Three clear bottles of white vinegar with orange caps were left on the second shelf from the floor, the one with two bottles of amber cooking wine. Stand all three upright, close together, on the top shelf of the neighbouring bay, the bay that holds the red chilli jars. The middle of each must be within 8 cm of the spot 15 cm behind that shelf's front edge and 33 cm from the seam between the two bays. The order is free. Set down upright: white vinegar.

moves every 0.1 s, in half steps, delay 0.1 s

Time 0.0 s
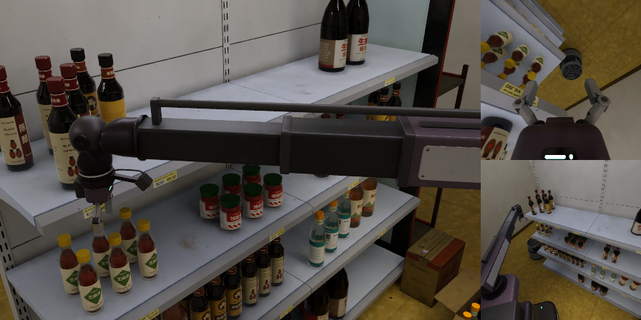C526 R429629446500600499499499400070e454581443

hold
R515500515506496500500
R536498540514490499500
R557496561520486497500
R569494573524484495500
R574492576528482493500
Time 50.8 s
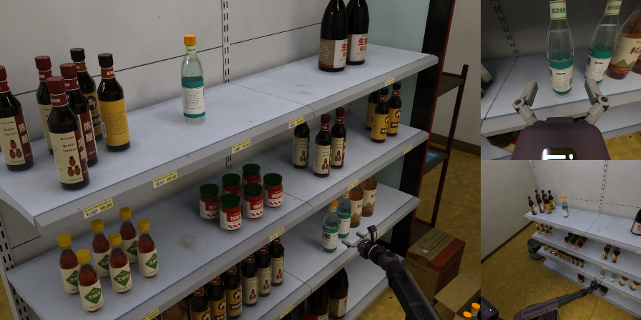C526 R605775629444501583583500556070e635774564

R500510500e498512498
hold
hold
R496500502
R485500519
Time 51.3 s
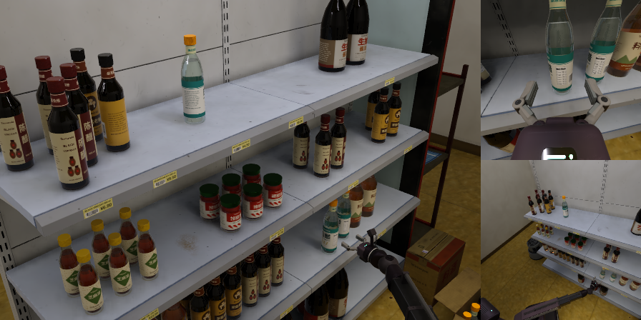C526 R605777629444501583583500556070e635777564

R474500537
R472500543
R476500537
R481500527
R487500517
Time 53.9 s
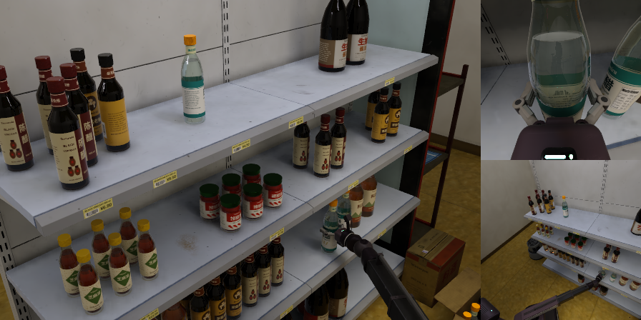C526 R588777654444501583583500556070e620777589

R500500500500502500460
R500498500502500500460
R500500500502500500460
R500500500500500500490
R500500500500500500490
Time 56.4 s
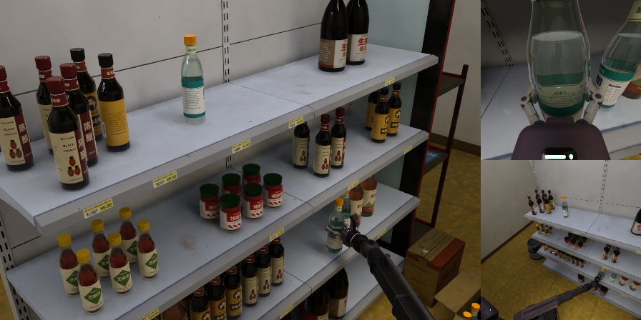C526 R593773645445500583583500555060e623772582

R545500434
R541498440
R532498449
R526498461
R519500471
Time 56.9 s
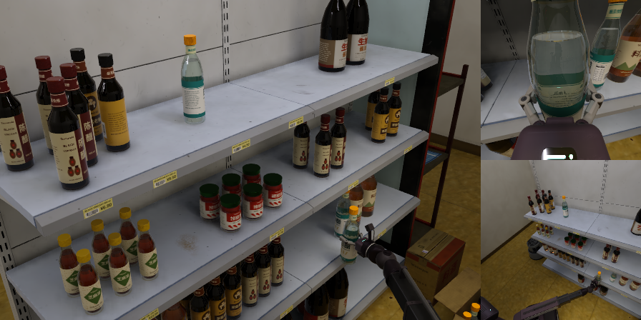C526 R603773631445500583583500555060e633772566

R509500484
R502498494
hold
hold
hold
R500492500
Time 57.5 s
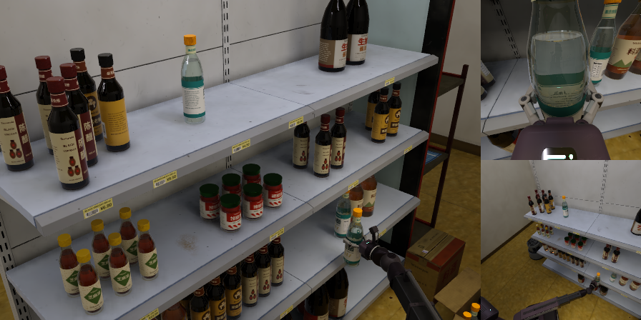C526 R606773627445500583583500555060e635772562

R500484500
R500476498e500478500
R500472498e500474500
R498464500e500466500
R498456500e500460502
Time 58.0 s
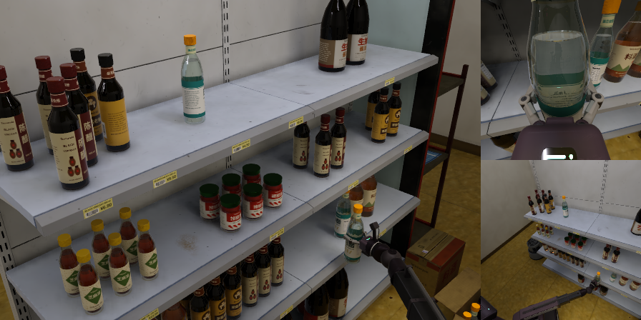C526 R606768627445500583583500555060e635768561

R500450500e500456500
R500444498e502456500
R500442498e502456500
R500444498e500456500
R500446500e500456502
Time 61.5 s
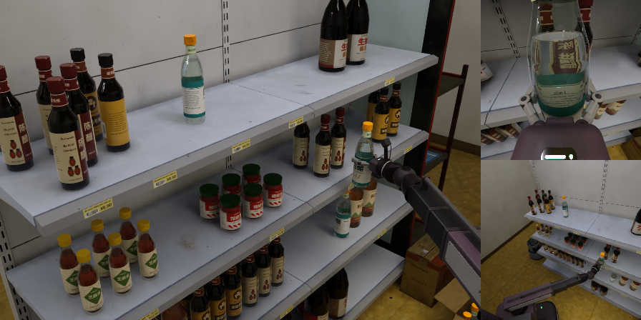C526 R606684627445500583583500555060e635684562

hold
hold
hold
R498494498
R498488498
R500480498e500482500
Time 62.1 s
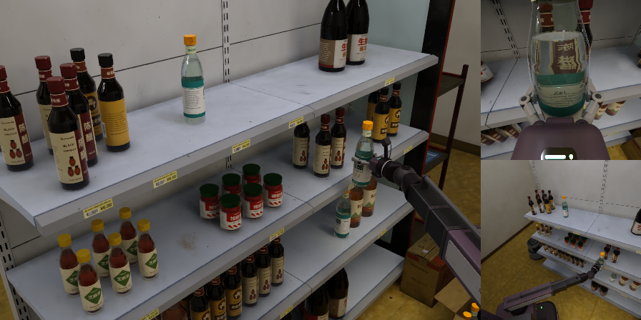C526 R606683627445500583583500555060e635683562

R500472498e502474500
R500464498e502468500
R500458498e500460500
R500452500e500458502
R500446500e500456502
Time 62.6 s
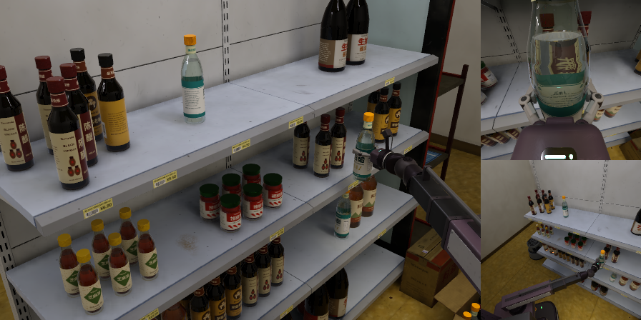C526 R606675627445500583583500555060e635675561

R500442498e500456500
R500444498e500456500
R500446498e500456500
R500446500e500456502
R500448500e500456502
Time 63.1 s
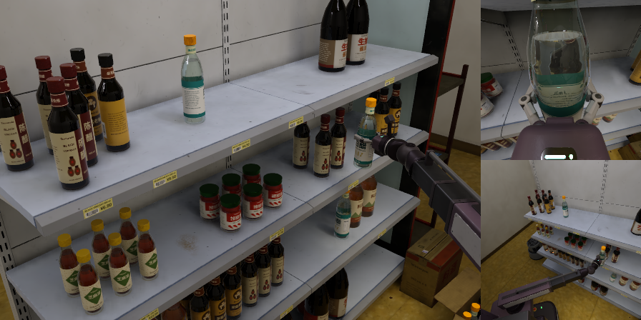C526 R606660627445498583583500555060e635662562

R500448498e500456500
R500450498e500456500
R500448498e500456500
R500448500e500456500
R500448498e500456500
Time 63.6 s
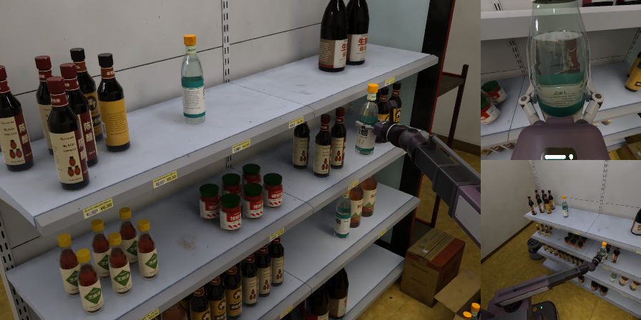C526 R606648627445498583583500555060e635650562

R498448498e500456500
R498446498e500456500
R500446500e500456502
R500446500e502456500
R500446498e500456500
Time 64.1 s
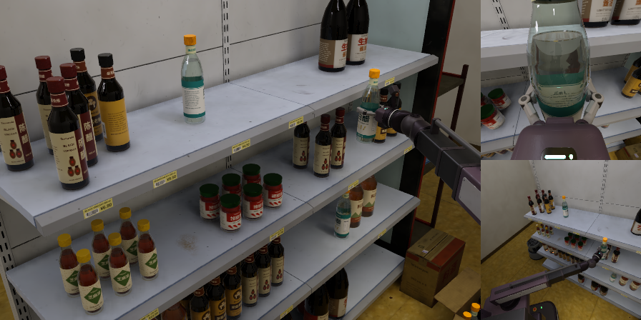C526 R606635627445498583583500555060e635637562

R500448498e500456500
R500448498e500456500
R500448498e500456500
R500448498e500456500
R500448498e500456500
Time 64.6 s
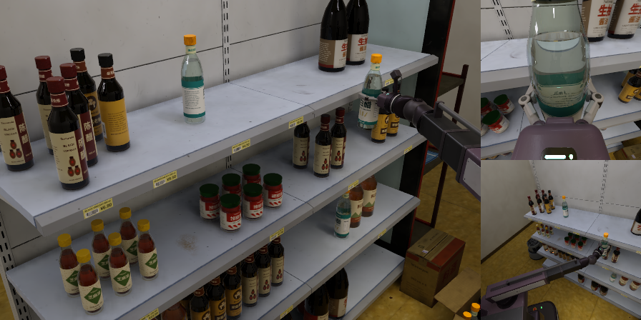C526 R606624627445498583583500555060e635625562

R500450500e500456502
R500450500e500456502
R500446498e500456500
R500446498e500456500
R500448498e500456500
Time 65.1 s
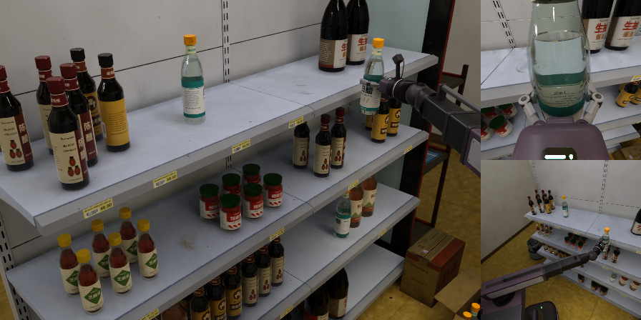C526 R606610627445498583583500555060e635612562

R498450498e500456500
R498450498e500456500
R500454498e500456500
R500460498e502456500
R500468498e500466500
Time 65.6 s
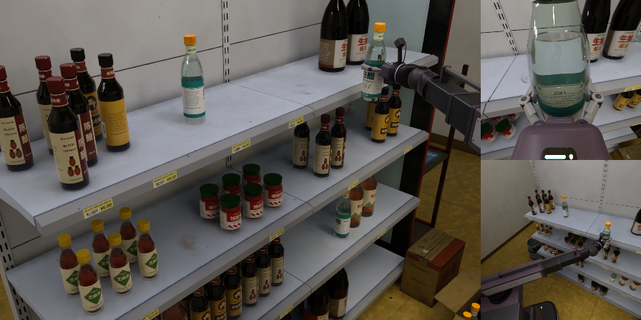C526 R606598627445499583583500555060e635600562

R500476498e500478500
R500486500e500488502
hold
hold
hold
hold
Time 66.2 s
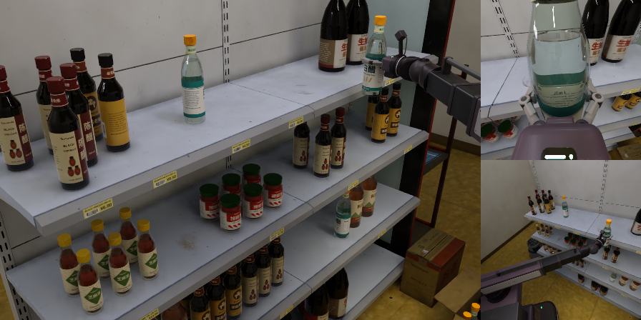C526 R606594627445500583583500555060e635594562

R481498481500498498500
R460498464500494498500
R440498451498494500500
R433498445498492500500
R425498438500490500500
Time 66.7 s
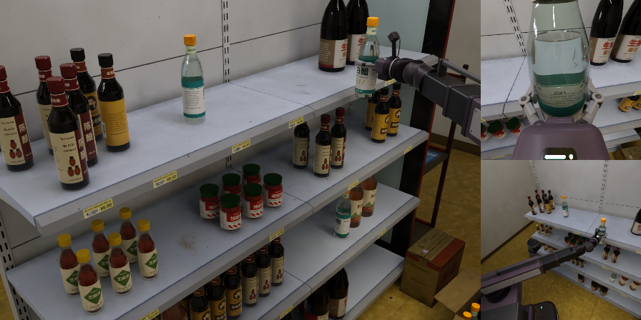C526 R596594620442501581581500558060e630594557

R419500432500490500500
R415500430500490500500
R413500428500490500500
R413500428500490500500
R413500428500490500500
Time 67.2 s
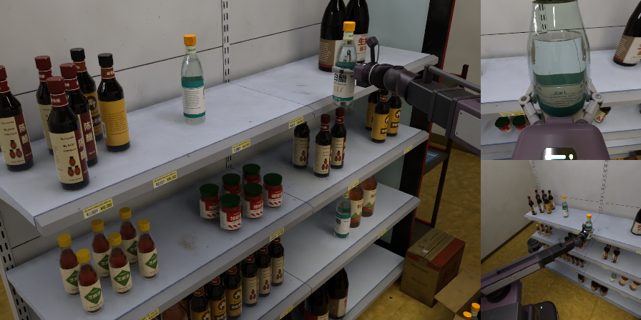C526 R577594603435501576576500565060e615594542

R413498428500488500500
R413498430500488500500
R413500430500488500500
R411500430500490500500
R411500430500490500500
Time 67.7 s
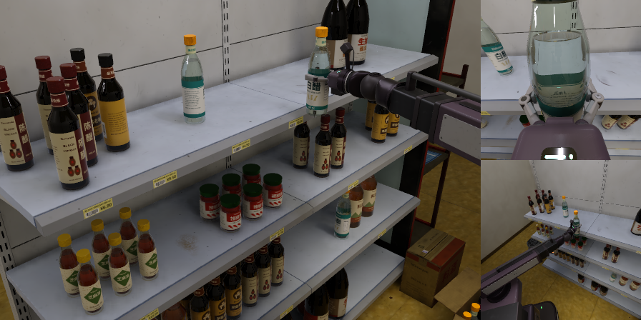C526 R551594583428501569569500572060e598594528

R411500432500490500500
R411500436500490500500
R409498438500488500500
R407498437500488500500
R405500439500490500500
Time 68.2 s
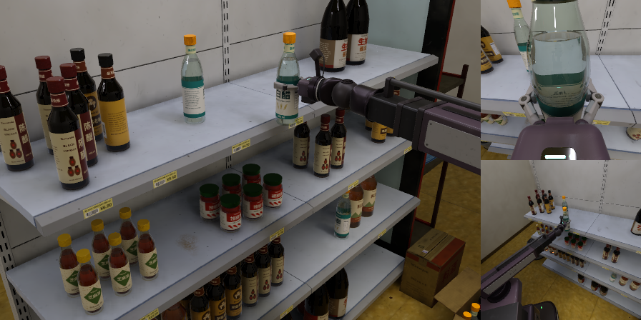C526 R526594565422501562562500578060e580594515

R402500445500490500500
R400500449500490500500
R398500457500490500500
R397500469500492500500
R398500489500494500500
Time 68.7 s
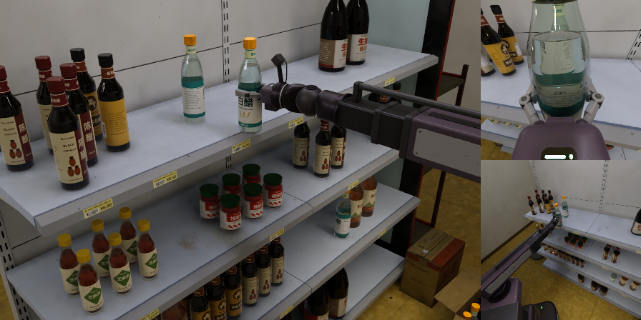C526 R499594552417501555555501583060e559594507

R401500509500496500500
R413500528
R428498539
R444498537
R459498530
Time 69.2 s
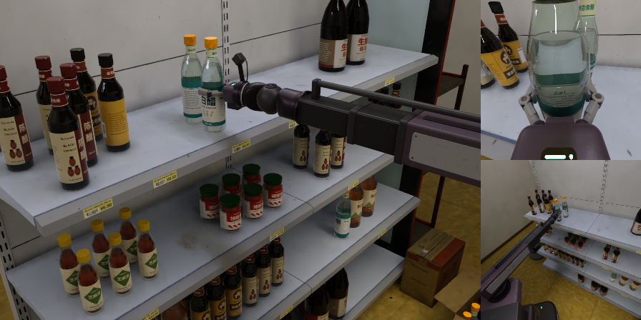C526 R475594557415501553553501585060e537594513

R469498521
R479500515
R490500508
hold
hold
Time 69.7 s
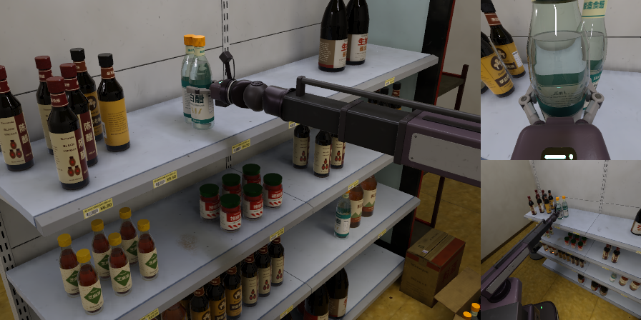C526 R468594561415501553553501585060e528594519

hold
hold
hold
R504498498
hold
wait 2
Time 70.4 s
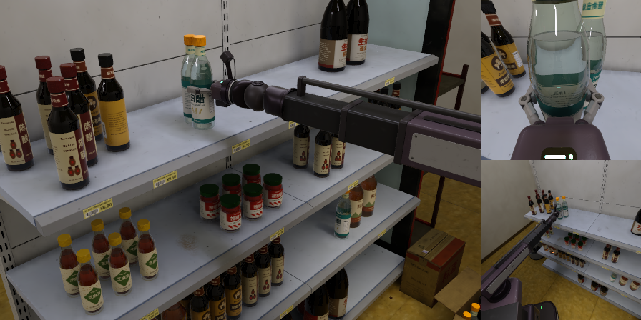C526 R469594561415501553553501585060e529594519

R500500500
R500508500e500512502
R502516500e500522502
R502520498e502526500
R502512498e502516500
Re500508500
hold
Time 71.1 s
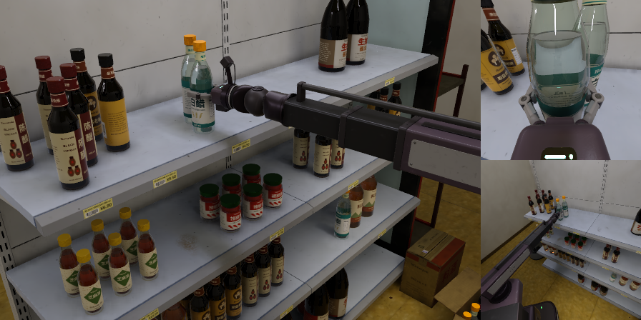C526 R469597561415501553553501585060e529597519

hold
R500498500
hold
hold
hold
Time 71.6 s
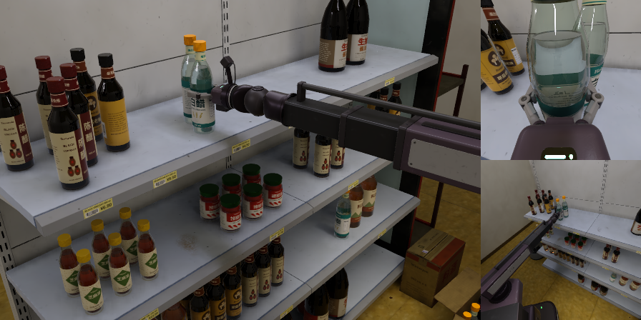C526 R469597561415501553553501585060e529597519

hold
hold
R500500500500500500510
hold
R502500498
hold
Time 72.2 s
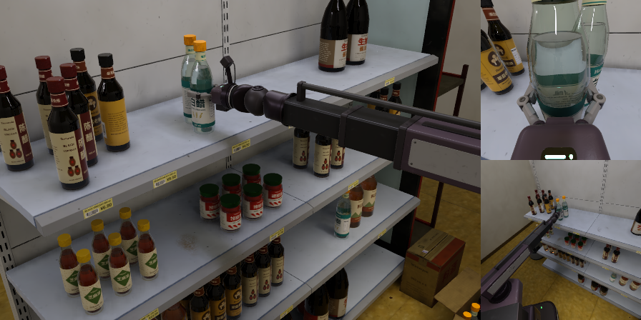C526 R469597561415501553553501585067e529597519

hold
R512502493
R529502481
R543500474
R549498470
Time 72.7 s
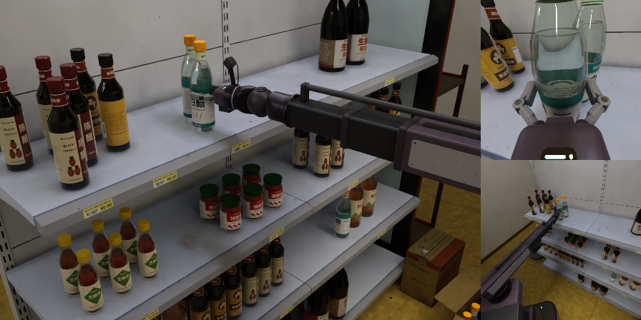C526 R472598559415501553553501585070e532597517

R560500467
R572500463
R587500474500502500500
R600500493500504500500
R607500515500506500500
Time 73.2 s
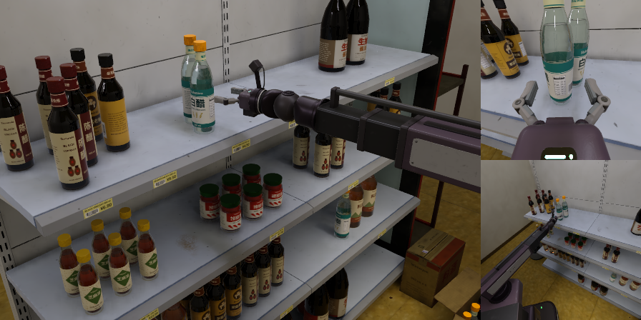C526 R490598551416501554554501584070e549597508

R607500531500506500500
R602500543500506500500
R598500551500508500500
R595500557500510500500
R593500561500510500500
